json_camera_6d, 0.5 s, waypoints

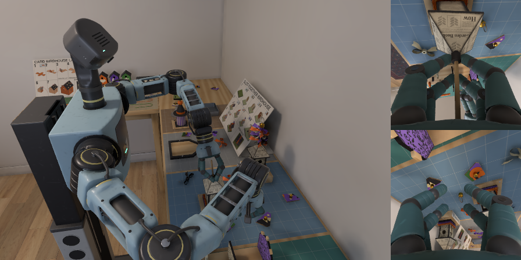R 164 256 817, 7 65 76, -98 -8 16, 24, tips 19 -21 131, 19 20 131, -19 21 131, -19 -21 131. L 67 171 914, 22 97 14, 97 -23 6, 10, tips 19 13 131, 19 -13 131, -19 -6 130, -19 6 130. Base. Camera 1636, -1 -86 -52
{"right": {"position": [0.164, 0.256, 0.817], "rotation": [-0.162, 0.755, -0.635, -0.984, -0.077, 0.161], "gripper": 0.024, "thumb": [0.019, -0.021, 0.131], "index": [0.019, 0.020, 0.131], "middle": [-0.019, 0.021, 0.131], "ring": [-0.019, -0.021, 0.131]}, "left": {"position": [0.067, 0.171, 0.914], "rotation": [-0.085, -0.121, 0.989, 0.972, -0.230, 0.056], "gripper": 0.010, "thumb": [0.019, 0.013, 0.131], "index": [0.019, -0.013, 0.131], "middle": [-0.019, -0.006, 0.130], "ring": [-0.019, 0.006, 0.130]}, "base": [0.000, 0.000, 0.000]}

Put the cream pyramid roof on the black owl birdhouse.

{"right": {"position": [0.164, 0.256, 0.817], "rotation": [-0.162, 0.755, -0.635, -0.984, -0.076, 0.161], "gripper": 0.025, "thumb": [0.019, -0.020, 0.131], "index": [0.019, 0.020, 0.131], "middle": [-0.019, 0.020, 0.131], "ring": [-0.019, -0.020, 0.131]}, "left": {"position": [0.065, 0.177, 0.913], "rotation": [-0.087, -0.104, 0.991, 0.974, -0.220, 0.063], "gripper": 0.000, "thumb": [0.019, 0.004, 0.128], "index": [0.019, 0.001, 0.125], "middle": [-0.019, 0.005, 0.125], "ring": [-0.019, -0.005, 0.124]}, "base": [0.000, 0.000, 0.000]}
